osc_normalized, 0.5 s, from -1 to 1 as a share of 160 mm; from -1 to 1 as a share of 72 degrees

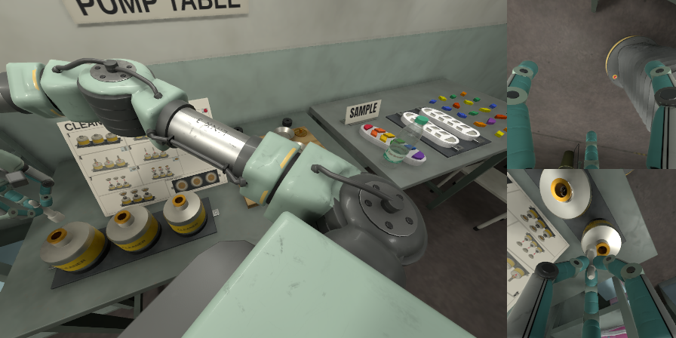R 564 78 219, -1 -1 -100, 7 100 -1, 7, tips 0 -12 146, 10 5 147, -10 6 147. L 301 384 188, 0 0 -100, 33 -95 0, 142, tips 0 82 147, 71 -41 147, -71 -41 147. Base. Head -50 48. Camera 76 -57 567, 43 -52 -74, -77 -64 0

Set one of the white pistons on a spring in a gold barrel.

[0.045, 0.134, -0.188, 0.000, 0.000, 0.000, 1.00, 0.000, 0.000, 0.000, 0.000, 0.000, 0.000, 0.000, 0.000, 0.000, 0.000, 0.000, 0.000, 0.000, 0.000, 0.000, -1.00, 0.000, 0.000, 0.000, 0.000, 0.000, 0.000, 0.000, 0.000, 0.000, 0.000, 0.000, 0.000, 0.000, 0.000]
